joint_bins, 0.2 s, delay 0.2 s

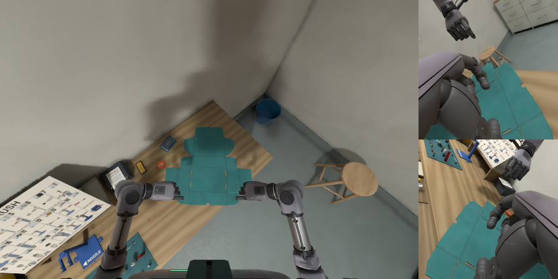R joints -27 17 130 63 -89 -75, 223 -169 174, 1 21 -98, 0 98 21, 28, tips 16 17 108, 24 76 109, 5 44 74, -11 40 66, -27 37 60. L joints -27 16 130 63 -90 -75, 222 166 173, 0 -21 -98, 0 98 -21, 28, tips 15 -17 108, 24 -76 109, 5 -44 74, -11 -40 66, -27 -37 60. Torso joints 762. Base. Head 0 69. Camera 216 0 929, 36 0 -93, 0 -100 0

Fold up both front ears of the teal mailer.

128 128 128 128 128 128 73 128 128 128 128 128 128 128 128 128 128 128 128 128 128 128 128 128 129 128 128 128 74 128 128 128 128 128 128 128 128 128 128 128 128 128 128 128 114 128 128 128 128 128
